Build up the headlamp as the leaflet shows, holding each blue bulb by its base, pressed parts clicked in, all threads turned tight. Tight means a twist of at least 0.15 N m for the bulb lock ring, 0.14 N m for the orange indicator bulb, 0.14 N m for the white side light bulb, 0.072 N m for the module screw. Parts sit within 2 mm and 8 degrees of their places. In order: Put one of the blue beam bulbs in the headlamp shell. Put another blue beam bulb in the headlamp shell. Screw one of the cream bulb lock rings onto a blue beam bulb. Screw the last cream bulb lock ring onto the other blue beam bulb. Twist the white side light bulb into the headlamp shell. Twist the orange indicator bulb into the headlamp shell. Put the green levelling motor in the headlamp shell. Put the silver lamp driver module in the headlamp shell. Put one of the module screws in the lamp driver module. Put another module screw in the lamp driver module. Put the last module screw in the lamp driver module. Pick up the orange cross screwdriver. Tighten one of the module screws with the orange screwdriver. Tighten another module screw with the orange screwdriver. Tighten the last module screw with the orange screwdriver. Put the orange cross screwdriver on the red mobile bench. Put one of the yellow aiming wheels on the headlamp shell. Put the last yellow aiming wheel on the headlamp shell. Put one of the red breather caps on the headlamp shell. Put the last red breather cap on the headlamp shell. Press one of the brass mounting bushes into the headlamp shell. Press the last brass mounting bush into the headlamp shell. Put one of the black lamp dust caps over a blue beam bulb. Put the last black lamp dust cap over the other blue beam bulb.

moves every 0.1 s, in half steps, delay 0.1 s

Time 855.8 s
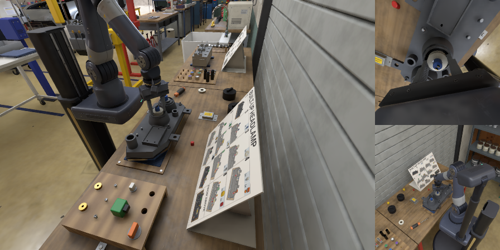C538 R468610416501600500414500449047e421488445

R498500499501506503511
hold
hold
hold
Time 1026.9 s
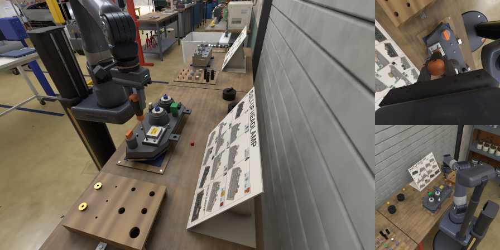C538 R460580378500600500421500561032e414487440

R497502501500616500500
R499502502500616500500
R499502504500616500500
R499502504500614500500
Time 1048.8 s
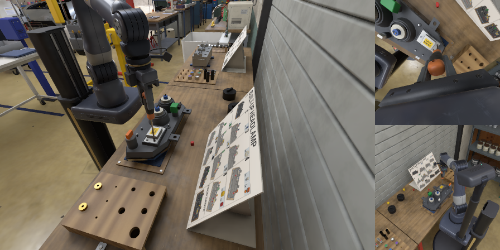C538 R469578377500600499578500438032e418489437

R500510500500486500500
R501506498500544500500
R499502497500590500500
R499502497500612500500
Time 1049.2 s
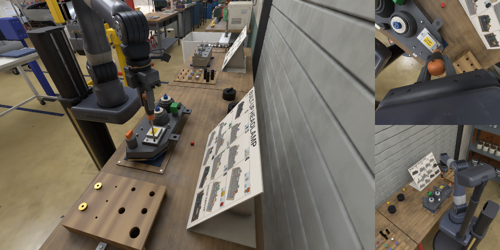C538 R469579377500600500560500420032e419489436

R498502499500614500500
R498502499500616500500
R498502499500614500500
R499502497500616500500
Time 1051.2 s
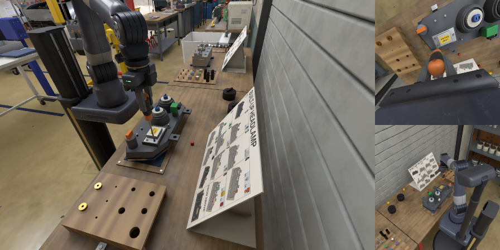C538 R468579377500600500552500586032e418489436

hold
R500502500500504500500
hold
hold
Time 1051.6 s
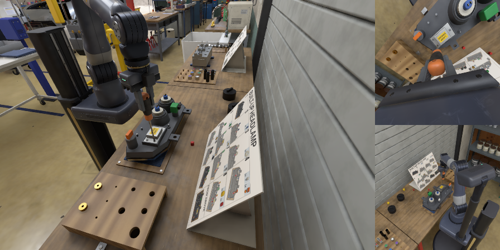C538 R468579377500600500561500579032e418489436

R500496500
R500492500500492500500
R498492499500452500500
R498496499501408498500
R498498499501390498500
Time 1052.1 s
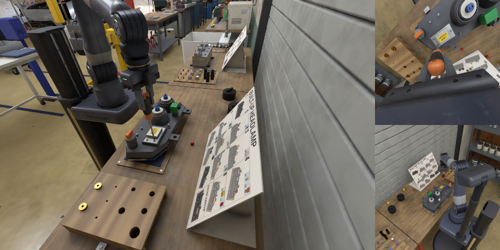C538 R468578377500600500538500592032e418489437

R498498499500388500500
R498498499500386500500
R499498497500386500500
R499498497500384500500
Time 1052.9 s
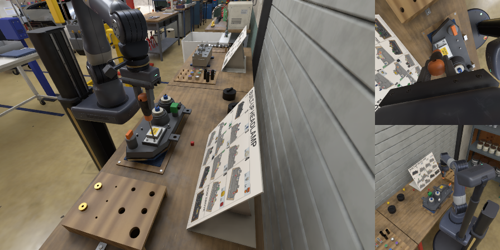C538 R468578376500600500403500523032e418489436

R500500500500386500500
R502500501500384500500
R502498501500384500500
R499498502500386500500
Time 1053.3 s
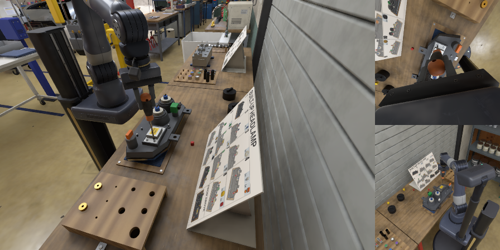C538 R469578376500600500420500440032e419489436

R499500502500386500500
R501500503500384500500
R501498503500386500500
R499498502500384500500
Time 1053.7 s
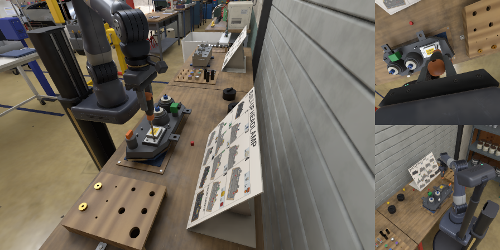C538 R469578376500600500495500400032e419489436

R499498502500386500500
R499500504500386500500
R499500504501396498500
R497504501501434498500
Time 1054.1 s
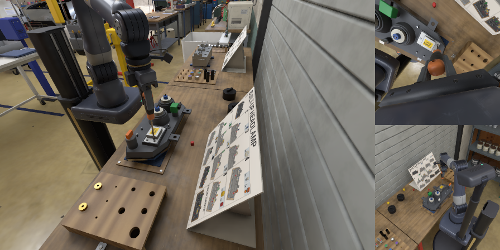C538 R469578377500600500572500431032e418489436

R498510499500484500500
R500508500500544500500
R500502500500590500500
R501502498500612500500
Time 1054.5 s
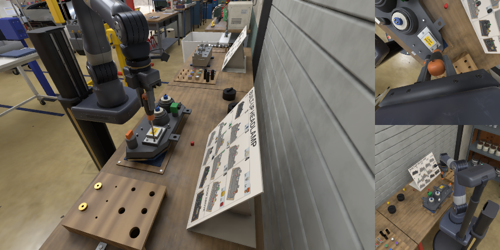C538 R469579377500600500569500427032e419489436

R499502497500616500500
R499502497500616500500
R498502499500616500500
R498502499500616500500
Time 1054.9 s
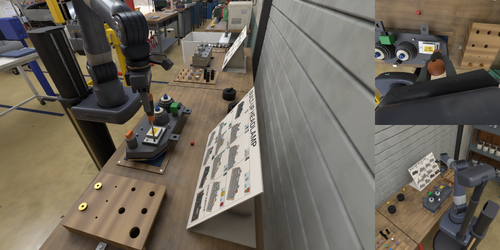C538 R469579376500600500489500401032e419489436

R498502499500616500500
R496502499502614501500
R496502499502616501500
R496502500500618500500
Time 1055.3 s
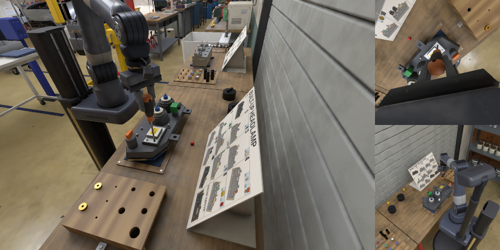C538 R469579376500600500417500444032e419489436

R497502501500616500500
R497502501502616501500
R497502501502616501500
R497502503500618500500
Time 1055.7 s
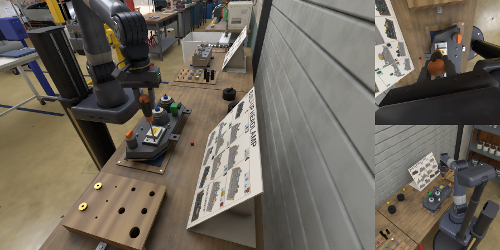C538 R468579376500600500404500528032e419489436

R497502503500616500500
R499502504500614500500
R499502504500614500500
R499502502501614498500
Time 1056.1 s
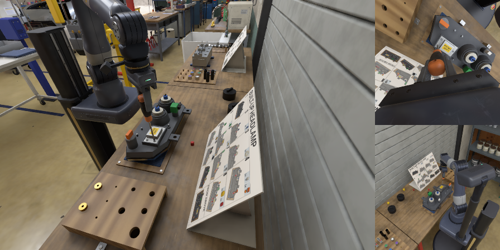C538 R468579376500600499460500592032e418489436

R499502502501616498500
R501502503500614500500
R501502503500608500500
R499502502501566498500
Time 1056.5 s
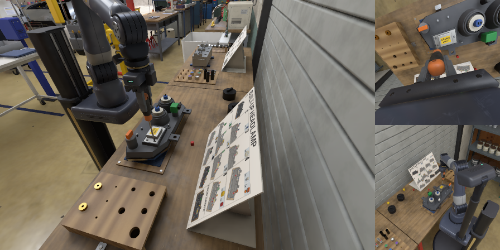C538 R468579377500600500543501590032e418489437

R500502500501526498500
hold
hold
R499496502
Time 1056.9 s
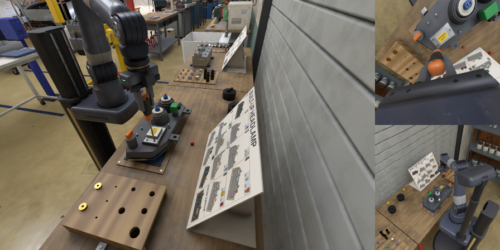C538 R468579377500600500561500579032e418489436

R499492502500492500500
R498492499500450500500
R499494497500408500500
R498498499500390500500
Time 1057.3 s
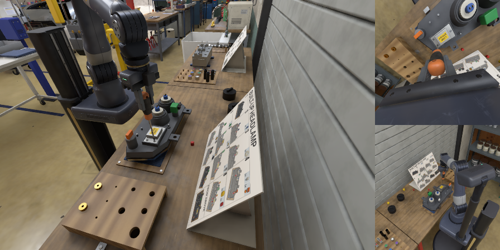C538 R468578377500600500539500592032e418488437

R498500499500384500500
R499498497500384500500
R499498497500388500500
R501500498500386500500
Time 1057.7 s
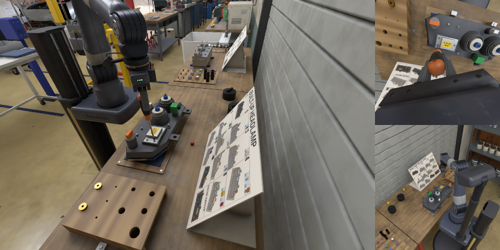C538 R468578376500600500454500589032e418489436

R501500498500388500500
R500498500500386500500
R500498500500386500500
R502498501500386500500
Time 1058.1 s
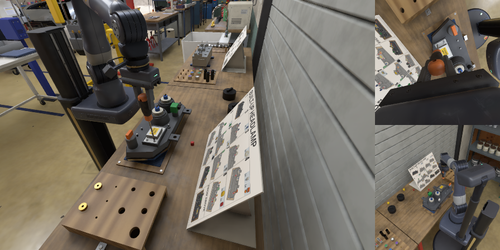C538 R468578376500600500403500522032e418489436

R502500501500386500500
R502500501500384500500
R502498501500384500500
R502498501500386500500
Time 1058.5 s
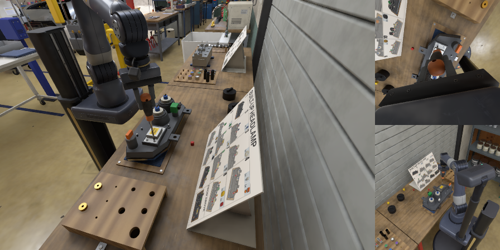C538 R469578376500600500420500440032e419489436

R499500502500386500500
R499500502500384500500
R499498502498384499500
R501498503498386499500
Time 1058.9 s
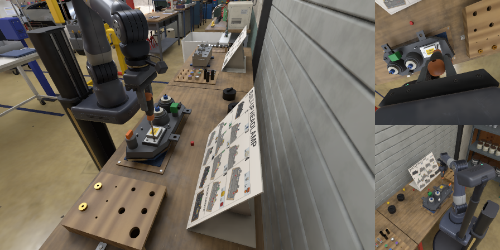C538 R469578376500600500494500400032e419489436

R499498504500386500500
R499498504500386500500
R497500501500392500500
R497506501500434500500
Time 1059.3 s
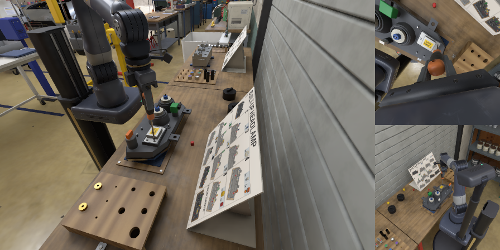C538 R469578377500600500572500431032e418489436

R499510502500484500500
R500506500500546500500
R500502500500592500500
R501502498500610500500
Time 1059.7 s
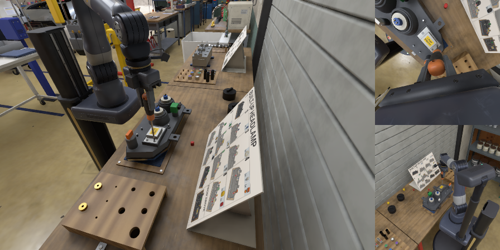C538 R469579377500600500568500427032e419489436

R499502497500614500500
R499502497500614500500
R499502497500614500500
R498502499500616500500
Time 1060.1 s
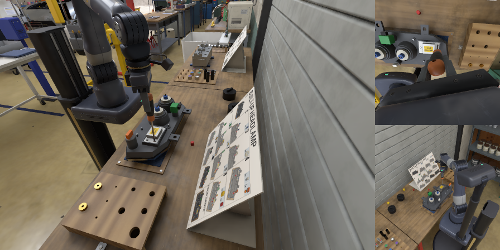C538 R469579376500600500489500401032e419489436

R496502499500616500500
R496502499502614501500
R496502499502616501500
R497502501500614500500
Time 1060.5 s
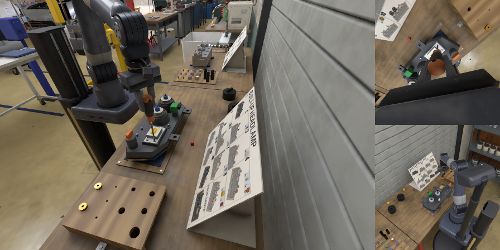C538 R469579376500600500417500445032e419489436

R497502501500616500500
R497502501502616501500
R497502501502616501500
R497502503500616500500
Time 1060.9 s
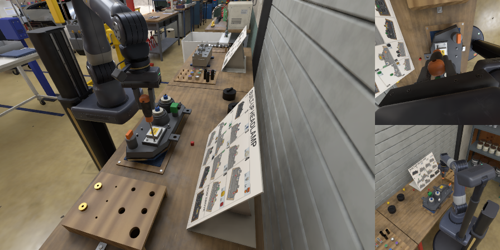C538 R468579376500600500404500528032e419489436

R497502503500616500500
R497502503500614500500
R499502504502616501500
R499502504500616500500
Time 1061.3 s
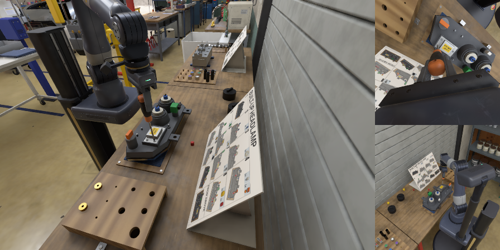C538 R468580376500600500461500592032e418489436

R499502504500614500500
R499502502501612498500
R499502502503608499500
R502502501502568501500
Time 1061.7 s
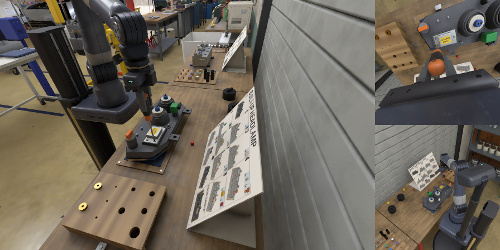C538 R468580377500600500544500590032e418489437

hold
R499502502500502500500
hold
hold
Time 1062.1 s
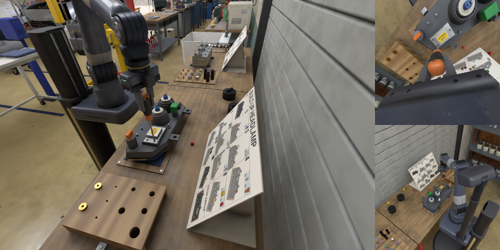C538 R468580377500600500561500579032e418489437

R500496500
R500492500500492500500
R498492499500452500500
R498494499500408500500
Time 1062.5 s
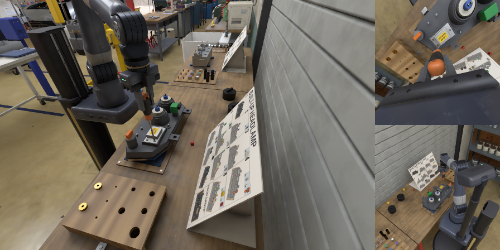C538 R468579377500600500555500583032e418488437

R498498499500388500500
R499498497500386500500
R499498497500386500500
R499500497500386500500
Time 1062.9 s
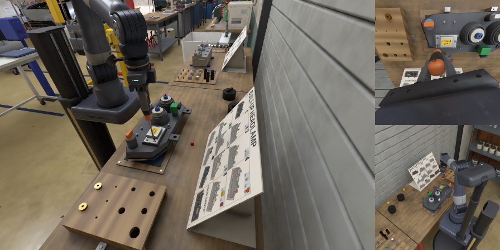C538 R468578376500600500475500597032e418489437

R500500500500388500500
R500498500500386500500
R501498498500386500500
R501500498500384500500
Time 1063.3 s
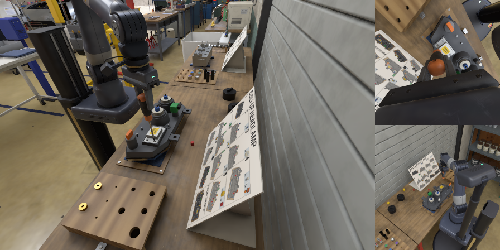C538 R468578376500600500410500544032e418489436

R502500501500384500500
R502498501500386500500
R502498501500384500500
R502500501500386500500
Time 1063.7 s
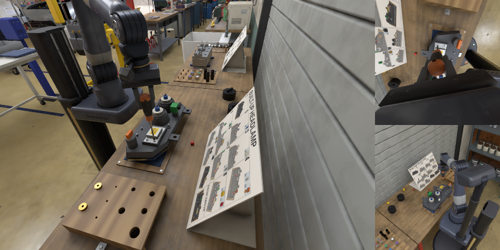C538 R469578376500600500409500459032e419489436

R501500503500388500500
R499498502500384500500
R499498502500384500500
R499498502498388499500
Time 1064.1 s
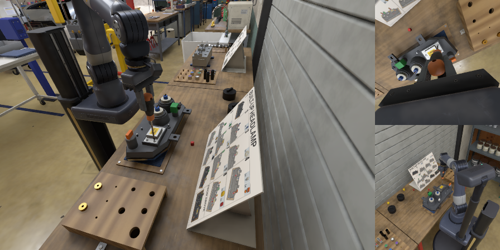C538 R469578376500600500473500404032e419489436

R501500503498386499500
R499498504500386500500
R499498504500386500500
R497500501500396500500
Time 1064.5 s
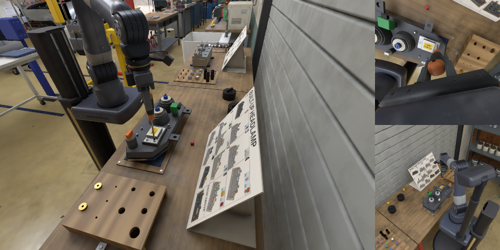C538 R469578377500600500556500417032e418489436

R497506501500434500500
R500510500500486500500
R500506500500544500500
R500502500500590500500
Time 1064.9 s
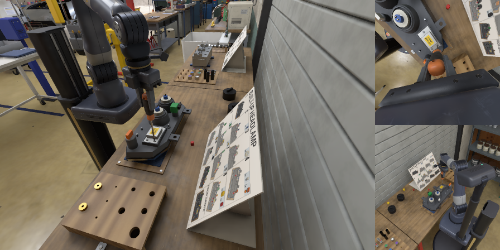C538 R469580377500600500580500440032e419489436

R501502498500612500500
R499502497500616500500
R499502497500616500500
R498502499500616500500
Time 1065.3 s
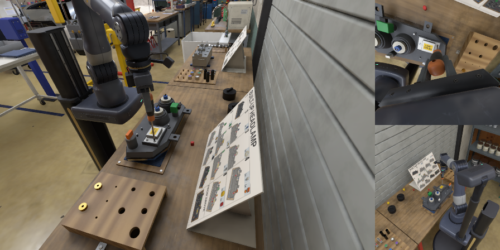C538 R469580376500600500510500401032e419489436

R498502499500616500500
R496502499500618500500
R496502499502616501500
R496502499502616501500
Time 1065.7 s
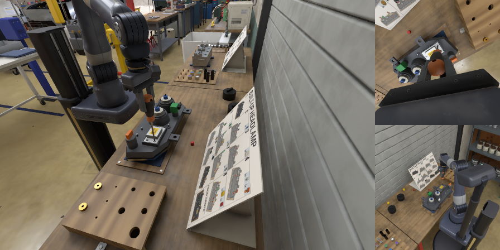C538 R469580376500600500430500428032e419489436

R497502501502616501500
R497502501500616500500
R497502501500614500500
R497502501502616501500
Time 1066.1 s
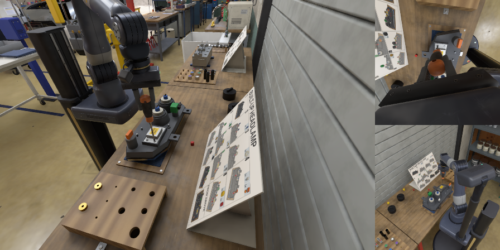C538 R468580376500600499400500507032e419489436

R497502501502614501500
R497502503500616500500
R497502503500616500500
R499502504500614500500
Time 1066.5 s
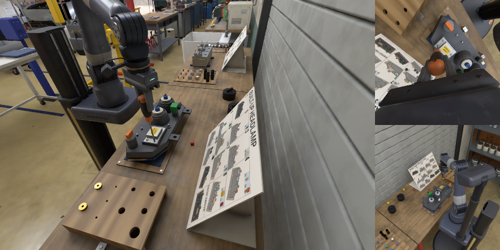C538 R468580376500600500442500581032e418489436

R499502504500614500500
R499502504500616500500
R499502502500616500500
R501502503502606501500
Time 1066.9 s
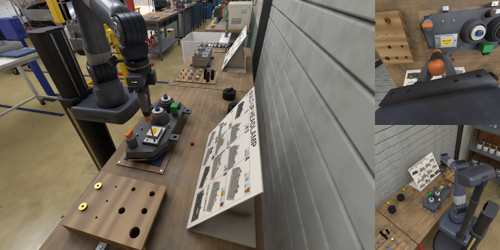C538 R468580377500600500524500597032e418489436

R502502501500566500500
R499502502500522500500
hold
hold
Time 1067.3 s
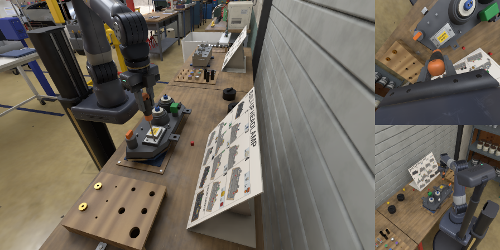C538 R468580377500600500561500579032e418489437

R500496500
R500492500500494500500
R498492499500456500500
R498496499500414500500
